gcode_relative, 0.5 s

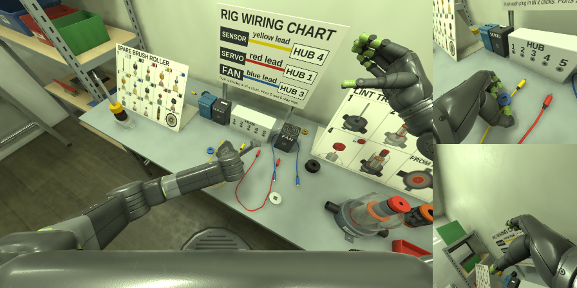R 411 -299 438, 46 89 0, 82 -42 39, 96, tips 15 -12 123, 21 106 124, 4 106 125, -13 107 122, -28 104 102. L 438 -85 16, 24 -41 -88, -86 -50 0, 29, tips 16 -17 107, 16 -77 107, 6 -43 74, -10 -40 66, -22 -39 59. Base. Head 0 54. Camera 64 -2 621, 58 0 -81, 0 -100 0

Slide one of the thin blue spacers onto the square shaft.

T2 G91 G1 X-0.1 Y0.8 Z-8.9 A0.0 B0.0 C0.0 S28.5
